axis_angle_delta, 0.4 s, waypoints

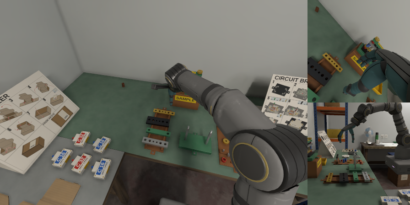R 533 212 1036, 0 0 -100, 100 3 0, 64, tips 13 1 105, 18 78 105, 3 77 105. Base. Camera 20 178 1486, 71 17 -69, 23 -97 0

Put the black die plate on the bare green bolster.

position: 2.0 6.4 -3.6; rotation: 0.70 -0.49 0.53 0.6; gripper: 6.4; thumb: 0.0 0.0 0.0; index: 0.0 0.0 0.0; middle: 0.0 0.0 0.0
base: 0.0 0.0 0.0
